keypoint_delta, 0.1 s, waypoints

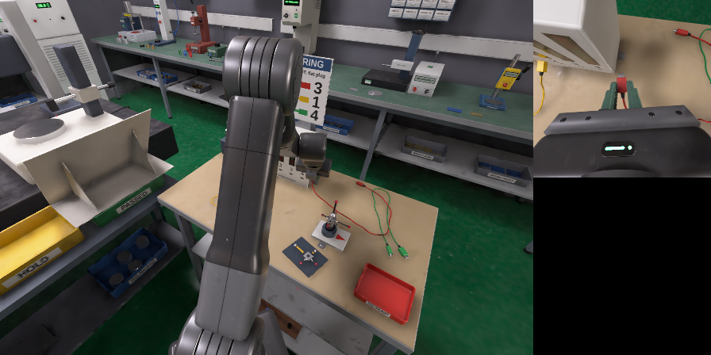R 172 571 695, 18 87 46, 94 0 -35, 17. Base. Camera 681, 0 64 77, 100 0 0

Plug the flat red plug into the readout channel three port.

R425516522529499491497499498 B500500499
